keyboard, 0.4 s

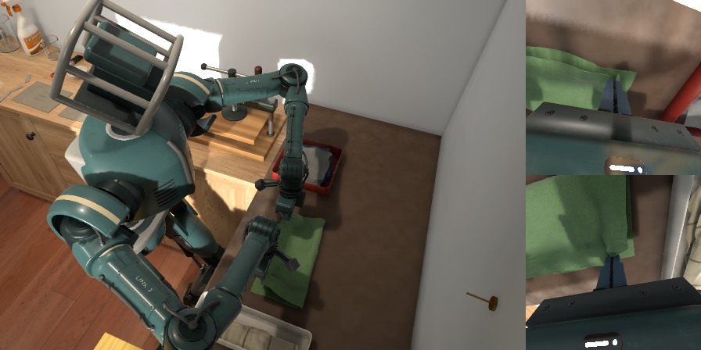R 2 973 509, -2 100 1, -34 0 -94, 2. L 80 974 701, -1 100 2, 34 -1 94, 3. Base. Camera 1017, 0 75 66, 100 -1 0

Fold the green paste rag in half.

R> a6 f13 w1 l1 z3 L> a6 f13 w2 l1 z2
